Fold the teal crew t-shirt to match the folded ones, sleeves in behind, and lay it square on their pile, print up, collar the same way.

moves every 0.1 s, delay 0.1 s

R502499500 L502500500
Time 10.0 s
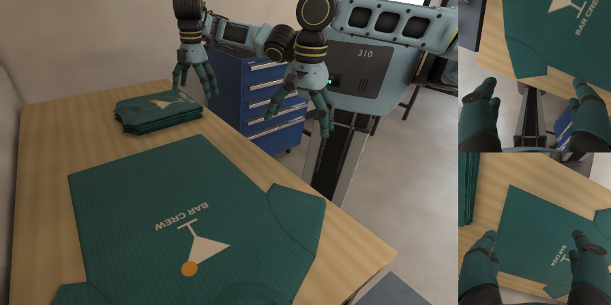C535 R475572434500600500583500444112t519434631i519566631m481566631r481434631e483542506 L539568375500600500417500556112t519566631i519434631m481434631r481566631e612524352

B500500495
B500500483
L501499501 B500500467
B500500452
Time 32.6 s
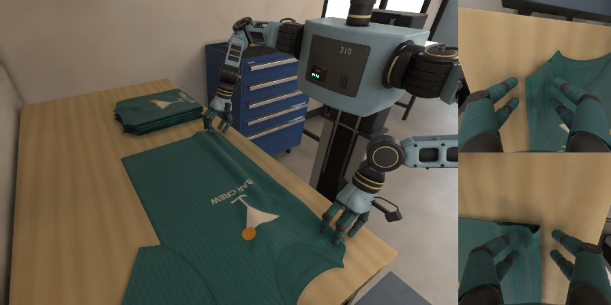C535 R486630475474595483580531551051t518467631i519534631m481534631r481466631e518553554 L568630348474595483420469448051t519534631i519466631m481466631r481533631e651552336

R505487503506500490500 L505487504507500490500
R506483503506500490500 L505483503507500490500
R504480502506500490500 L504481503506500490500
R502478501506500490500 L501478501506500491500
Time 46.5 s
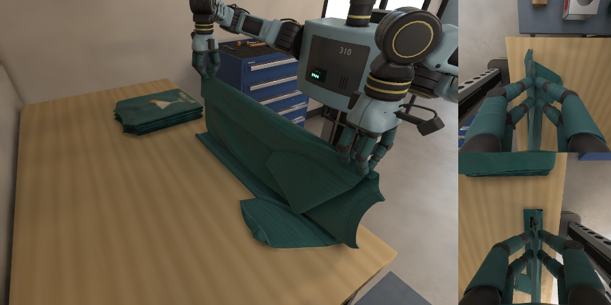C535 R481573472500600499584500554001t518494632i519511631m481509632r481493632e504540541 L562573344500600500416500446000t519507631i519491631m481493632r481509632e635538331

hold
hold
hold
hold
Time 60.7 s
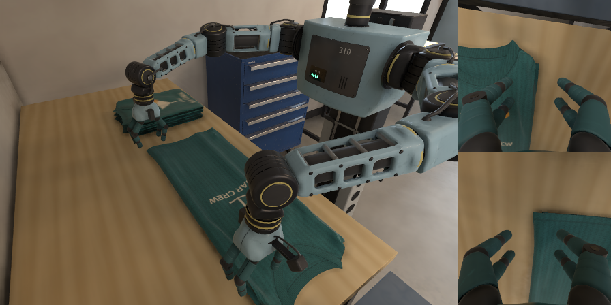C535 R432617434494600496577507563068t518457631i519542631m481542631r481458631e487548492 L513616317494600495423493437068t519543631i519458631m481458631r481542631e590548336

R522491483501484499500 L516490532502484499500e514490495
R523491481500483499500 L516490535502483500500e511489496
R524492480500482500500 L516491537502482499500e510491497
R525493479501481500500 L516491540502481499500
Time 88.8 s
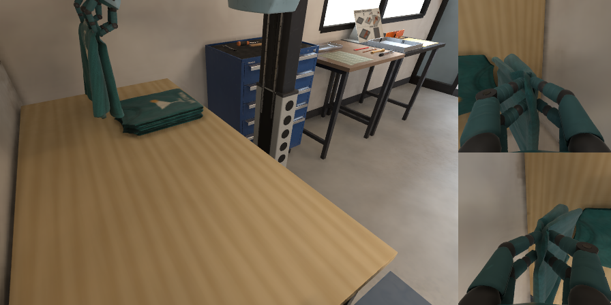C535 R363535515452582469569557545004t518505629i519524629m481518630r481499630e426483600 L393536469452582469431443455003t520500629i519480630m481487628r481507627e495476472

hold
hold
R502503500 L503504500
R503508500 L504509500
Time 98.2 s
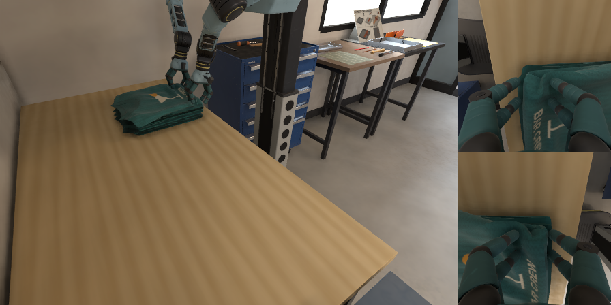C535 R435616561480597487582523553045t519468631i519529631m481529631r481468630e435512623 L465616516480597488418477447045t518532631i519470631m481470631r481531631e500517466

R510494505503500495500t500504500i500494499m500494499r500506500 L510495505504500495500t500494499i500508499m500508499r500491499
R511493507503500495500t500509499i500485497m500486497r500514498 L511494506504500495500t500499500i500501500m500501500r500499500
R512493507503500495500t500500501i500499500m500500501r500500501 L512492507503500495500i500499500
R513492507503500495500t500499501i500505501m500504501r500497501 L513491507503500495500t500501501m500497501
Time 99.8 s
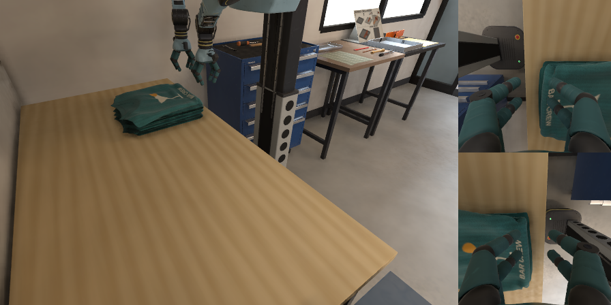C535 R443594568498600498584503554041t519471632i519529631m481529631r481471631e440502635 L475594520497600499416497446041t518529631i519471631m481471631r481529631e501505458

R485466502 L495466484501500499500
R480467501 L493467480e509476484
R476468501501500499500 L491468476e511476483
R472470500 L488470473500500499500e512480484
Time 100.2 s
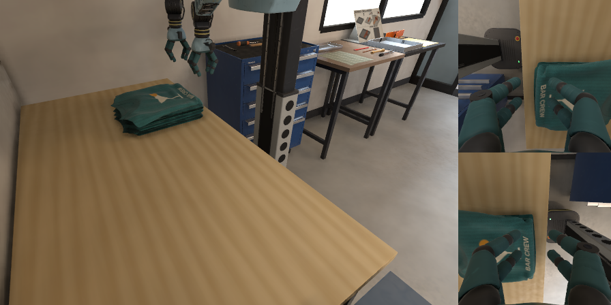C535 R438584569498600498584502554041t519471632i519529631m481529631r481471631e443498640 L473584516498600500416498445041t518529631i519471631m481471631r481529631e504498452

R469472499 L487472471
R467475499 L485475469500500499500
R466478498 L485478468500500499500
R467481498501500500500 L486482469
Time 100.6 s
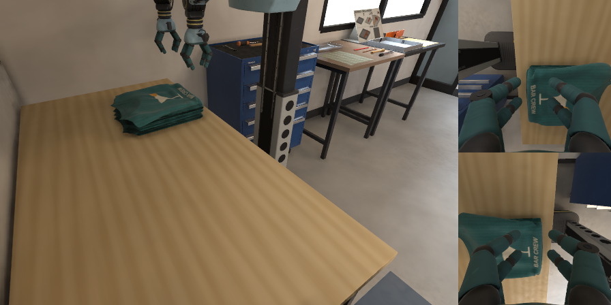C535 R428575569499600499584501554041t519471632i519529631m481529631r481471631e444495641 L468574506499600500416499445041t518529631i519471631m481471631r481529631e508492446

R469483498 L486484471500500499500
R473487498 L488487474
R477489498500500500500 L490490478
R485493499 L494494485500500500500
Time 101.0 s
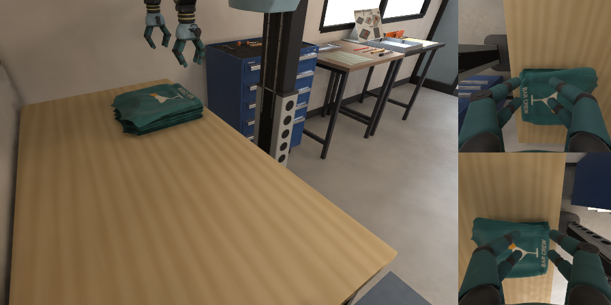C535 R416569569500600500584500554041t519471632i519529631m481529631r481471631e442494638 L463568495500600501416500446041t518529631i519471631m481471631r481529631e512489443

hold
hold
hold
hold
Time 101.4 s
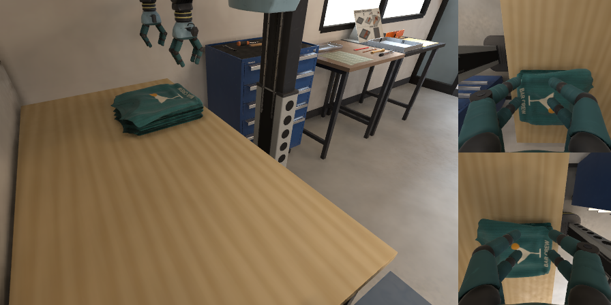C535 R412567568500600500584500554041t519471632i519529631m481529631r481471631e441494637 L461567493500600501416501445041t518529631i519471631m481471631r481529631e514489442

hold
L501500500
R501500499
L501501500
R501500500 L501500500
L501500500
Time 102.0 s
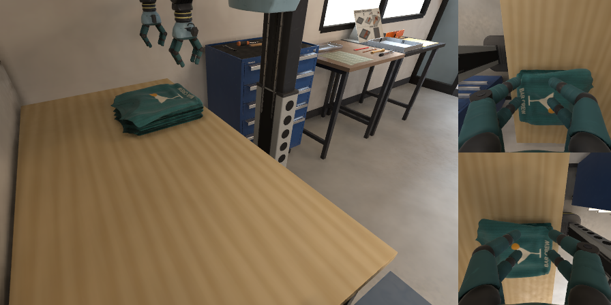C535 R412568568500600500584500554041t519471632i519529631m481529631r481471631e441494637 L461567493500600500416500445041t518529631i519471631m481471631r481529631e514489442

hold
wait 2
R502503500e498502498 L502503500e500503501
R502509499e498508498 L502509500e500508500
R501516499e498517498 L502517500e500517501
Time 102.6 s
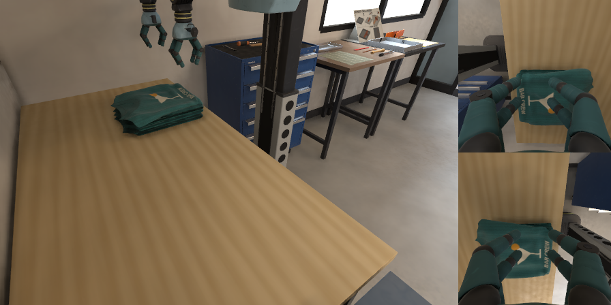C535 R412568568500600500584500554041t519471632i519529631m481529631r481471631e441494637 L461568493500600500416500445041t518529631i519471631m481471631r481529631e513489442

R501523499e499525498 L501524500e500524500
R501530500e499529498 L501531500e499530500
R502531500e498527498 L501531500e499529501
R502531500e498527498 L502531500e499529500
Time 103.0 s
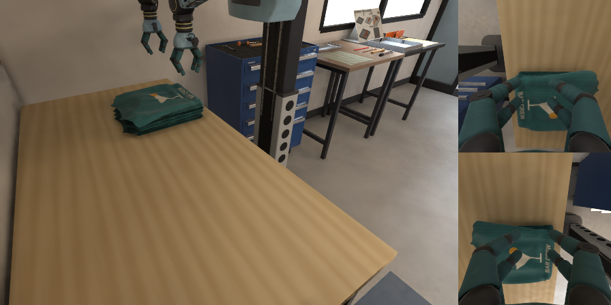C535 R412577568500600500584500554041t519471632i519529631m481529631r481471631e440501637 L461577493500600501416500445041t518529631i519471631m481471631r481529631e513496442

R502528500e498527498 L502528499e500528500
R502526500e499528499 L502527499e500528500
R501527500e499528499 L502527499e500529500
R501527500e499529499 L501527500e500529500
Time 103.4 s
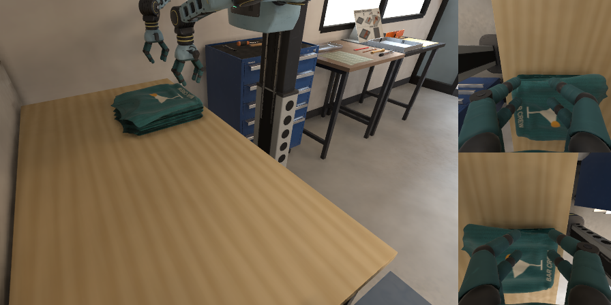C535 R412587568500600500584500554041t519471632i519529631m481529631r481471631e440510637 L461587493500600500416500445041t518529631i519471631m481471631r481529631e513505442

R501529500e499529498 L501529500e500530500
R502526500e499528499 L501527500e500528500
R502527500e499528499 L502528500e500528500
R502526500e499529499 L502527500e500528500
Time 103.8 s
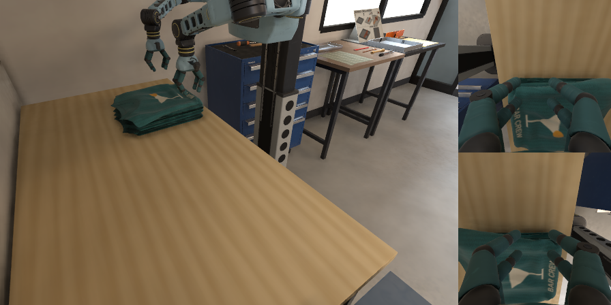C535 R412596568500600500584500554041t519471632i519529631m481529631r481471631e440520637 L461596493500600501416500445041t518529631i519471631m481471631r481529631e513515442

R502525500e499529499 L502525500e500527500
R501519500e500525499 L501519499e501523500
R501511500e499516499 L501511499e501514499
hold
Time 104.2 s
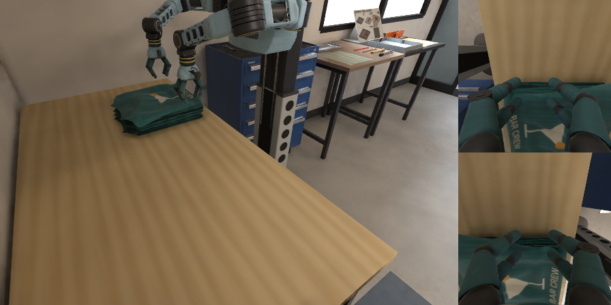C535 R412605568500600500584500554041t519471632i519529631m481529631r481471631e440529637 L461604493500600500416500445041t518529631i519471631m481471631r481529631e513524442

L502501500
hold
hold
hold
R494499498t500492500i500508500m500508500r500492500 L497500494t500508500i500492500m500492500r500508500
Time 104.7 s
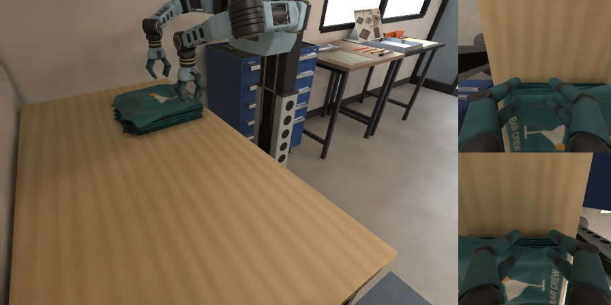C535 R412605568500600500584500554041t519471632i519529631m481529631r481471631e441531637 L461605493500600500416500445041t518529631i519471631m481471631r481529631e513526442

R486498496t500490500i500509500m500509500r500491500 L492499488t500509500i500491500m500491500r500509500
R477498494 L486499481
R472498493 L482499476
R467499492 L479500473
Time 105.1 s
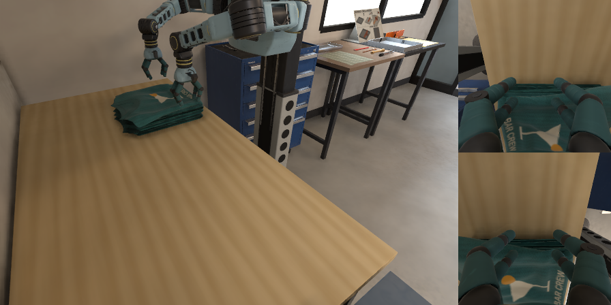C535 R407605567500600500584500554058t519462632i519537631m481537631r481463631e439531635 L458605489500600501416501446057t518537631i519464631m481463631r481537631e514526442

R464500491 L477501471
R463502490 L475502471
R463505489 L474505471
R464507488 L475508472
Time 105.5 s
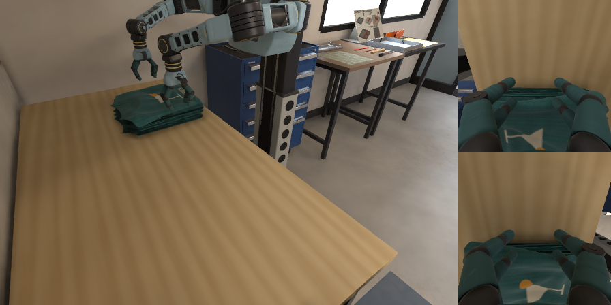C535 R396605565501600500584499554060t519462632i519537631m481537631r481462631e434531628 L451605480501600501416501445059t518538631i519463631m481463631r481538631e513527442

R465509488 L475510474
R469512488 L476512476
R472514488 L478515479
R476516488 L480516483
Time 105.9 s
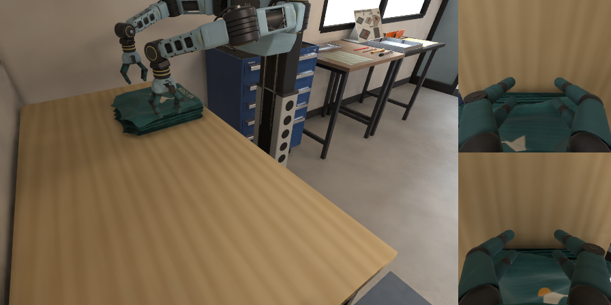C535 R382609560501600500584499554060t519462632i519538631m481538631r481462631e430533619 L440609470501600501416501445059t518538631i519463631m481463631r481538631e510531445

R480517488 L482517486
R484517490 L484517489
R487516491 L487517491
R491514492 L490515494
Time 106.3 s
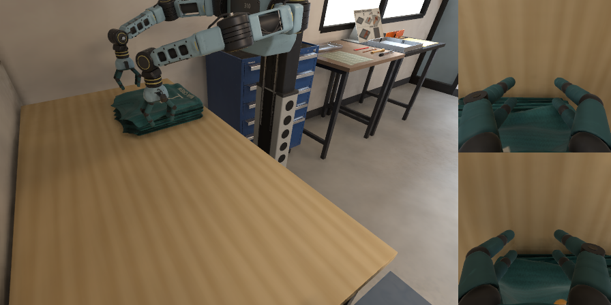C535 R375615556501600500584499554060t519462632i519538631m481538631r481462631e427536609 L434615465501600501416501445059t518538631i519463631m481463631r481538631e506536449

R494512493 L493512496
R497508496 L496508498
hold
hold
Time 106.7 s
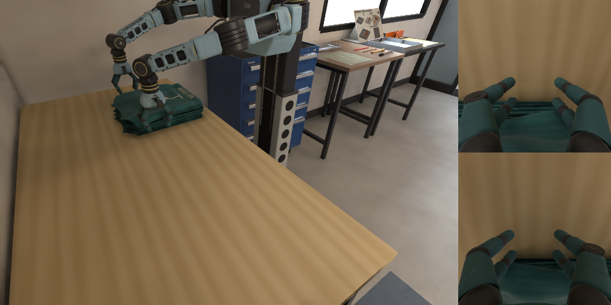C535 R372619554500600500584500554060t519462632i519538631m481538631r481462631e426538604 L431619464501600501416501445059t518538631i519463631m481463631r481538631e503539453

R502499500
hold
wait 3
R501498500
hold
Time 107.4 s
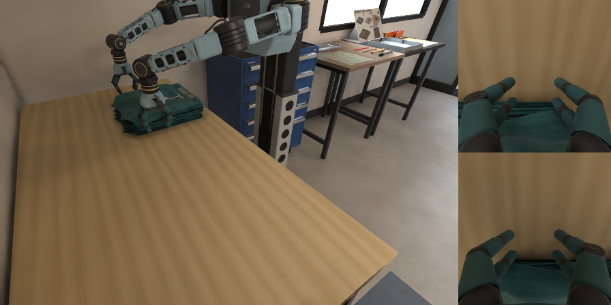C535 R372619554500600500584500554060t519462632i519538631m481538631r481462631e426539604 L431619464500600500416500445059t518538631i519463631m481463631r481538631e503539453

hold
hold
R503503498 L501504501
R504506497 L500509502
R505509495 L499512503
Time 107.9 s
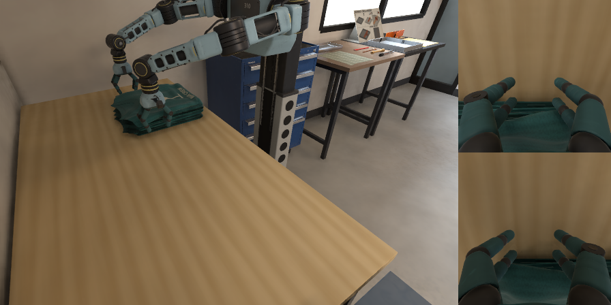C535 R372619554500600500584500554060t519462632i519538631m481538631r481462631e426539604 L431619464500600500416500445059t518538631i519463631m481463631r481538631e503540454

R506508494 L499511505
R507506492 L498507506
R508503491 L498503507
R508500491 L498500507
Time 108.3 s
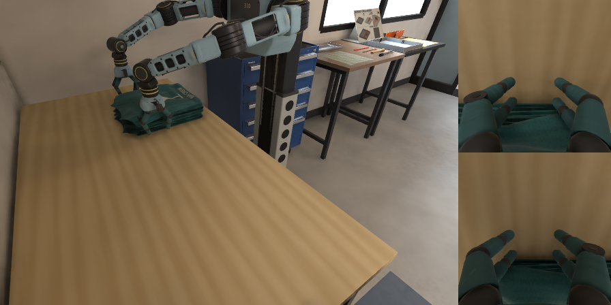C535 R373622553500600500584500554060t519462632i519538631m481538631r481462631e426540602 L430623465500600501416501445059t518538631i519463631m481463631r481538631e502542456

R508498490 L497498507
R508497490 L497497507
R508497490 L497496507
R508496490 L497495507
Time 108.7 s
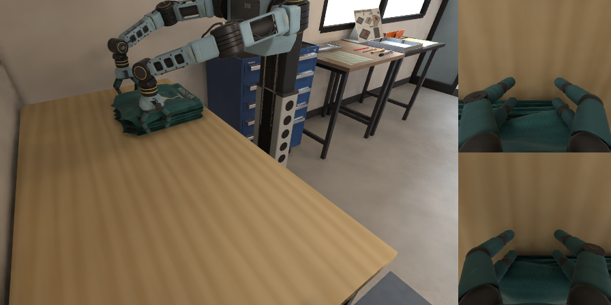C535 R376622549500600500584500554060t519462632i519538631m481538631r481462631e426540601 L428623468500600501416501445059t518538631i519463631m481463631r481538631e500543459

R508495490 L497494508
R508494490 L497494508
R507494491 L497495507
R507494491 L497495507
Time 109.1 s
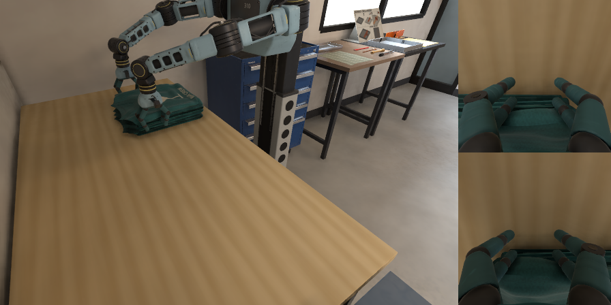C535 R378621546500600500584500554060t519462632i519538631m481538631r481462631e426539601 L427622470500600500416501445059t518538631i519463631m481463631r481538631e499542461

R506495492 L498495507
R506495493 L498495506
R506496494 L499496505
L500497504
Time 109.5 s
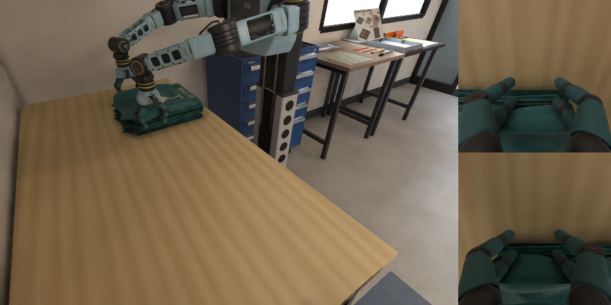C535 R380620543500600500584500554060t519462632i519538631m481538631r481462631e425539600 L425620473500600500416500445059t518538631i519463631m481463631r481538631e498542463

R503498498
hold
hold
hold
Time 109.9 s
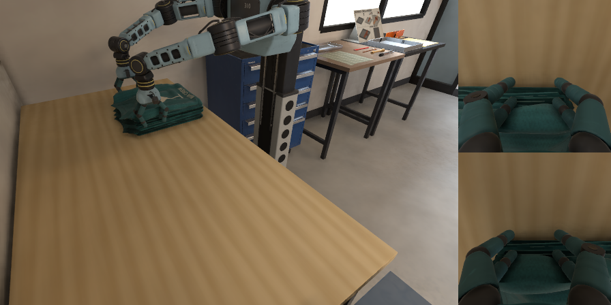C535 R380619542500600500584500554060t519462632i519538631m481538631r481462631e425539599 L425620474500600500416500445059t518538631i519463631m481463631r481538631e498542463

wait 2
R500499502t500493500i500508500m500508500r500492500 L503499498t500507500i500492500m500493500r500507500
R499498504t500481500i500520500m500520500r500480500 L504499496t500519500i500481501m500481500r500522500
R497498507t500474500i500524501m500524501r500476501 L506498493t500527500i500473500m500472500r500532498
R496497509t500480499i500522499m500522499r500478499 L508498491r500523499
R494496512i500513499m500513499r500487499e499495500 L509496489t500511499i500487499r500511499
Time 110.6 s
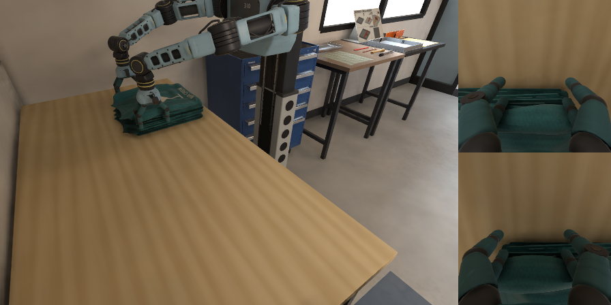C535 R379619544500600500584500554101t519440632i519557632m481557632r481443632e425539600 L425619472500600500416500446101t518560632i519443632m481442632r481561631e498541462

R493495513e500495502 L510495488
R492491515e500495504 L510492487
R493488514m500501500 L510489488
R495484512 L508484491
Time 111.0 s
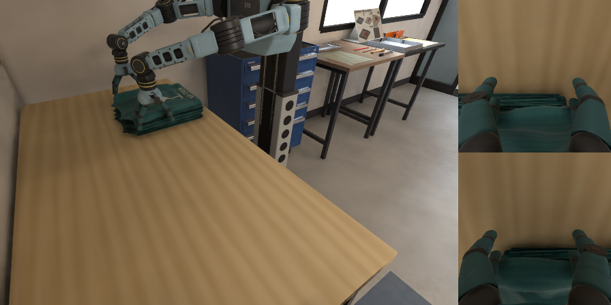C535 R376617548500600500584500554112t519435631i519566631m481566631r481434631e425537602 L428618468500600500416500445112t518566631i519434631m481434631r481567631e500540458

R498481508 L507481494
R501476507501500500500 L507476497
R502471507 L508472498
R504466506 L508465499
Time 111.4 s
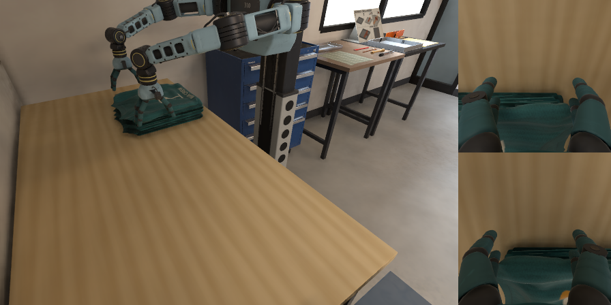C535 R375611551500600500584500554112t519434631i519566631m481566631r481434631e426534605 L430611466500600500416500445112t518566631i519434631m481434631r481567631e503536453

R505461506 L509461500
R508458504 L509457503
R509455503 L509455505
R511454501 L508455507
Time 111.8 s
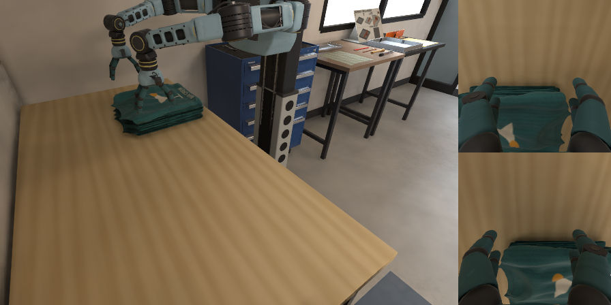C535 R377598553500600500584500554112t519434631i519566631m481566631r481434631e427530610 L432598467500600500416500445112t518566631i519434631m481434631r481567631e506529449

R513455500 L507455509
R514457499 L506458510
R514461498 L506461511
R513467497 L505467510
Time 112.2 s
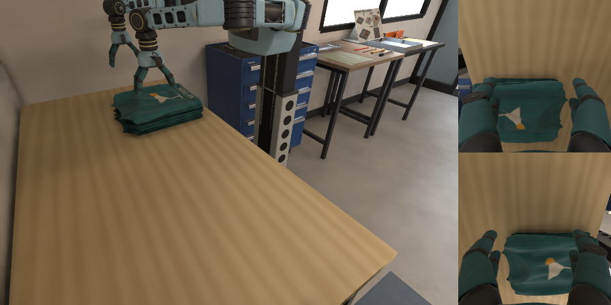C535 R380583553500600500584500554112t519434631i519566631m481566631r481434631e428525613 L434583470500600500416500445112t518566631i519434631m481434631r481567631e508522448

R512473497 L505473509
R509483498 L503483505
R505491499
hold
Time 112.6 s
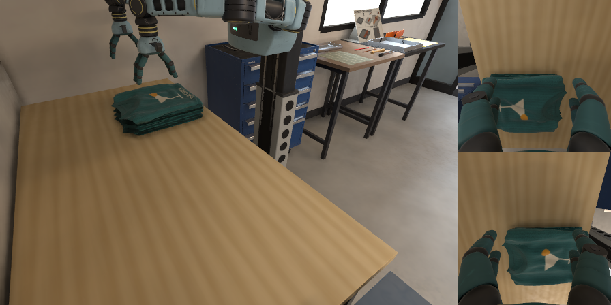C535 R383575552500600500584500554112t519434631i519566631m481566631r481434631e428522615 L435575473500600500416500445112t518566631i519434631m481434631r481567631e508517448

L502499500
hold
hold
hold
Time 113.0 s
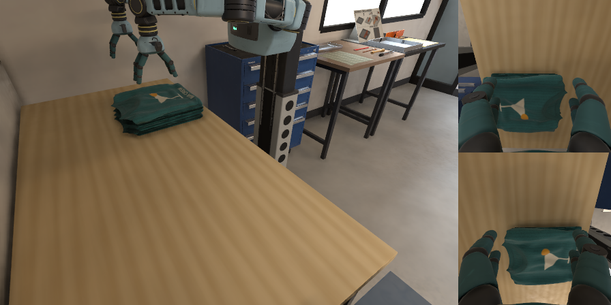C535 R383575552500600500584500554112t519434631i519566631m481566631r481434631e428522615 L435575473500600500416500445112t518566631i519434631m481434631r481567631e508517448

hold
hold
hold
hold
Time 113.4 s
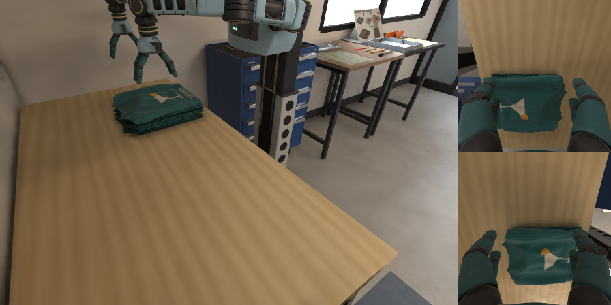C535 R383574552500600500584500554112t519434631i519566631m481566631r481434631e428522615 L435575473500600501416500445112t518566631i519434631m481434631r481567631e508517448

hold
hold
hold
hold
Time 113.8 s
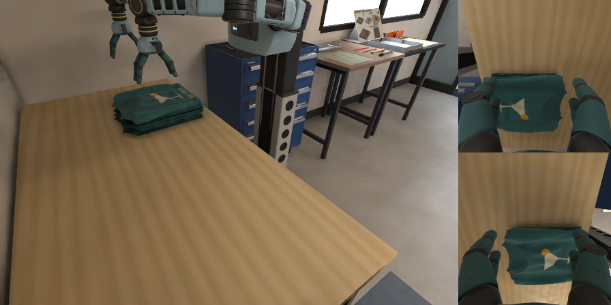C535 R383575552500600500584500554112t519434631i519566631m481566631r481434631e428522615 L435575473500600501416500445112t518566631i519434631m481434631r481567631e508517448

done
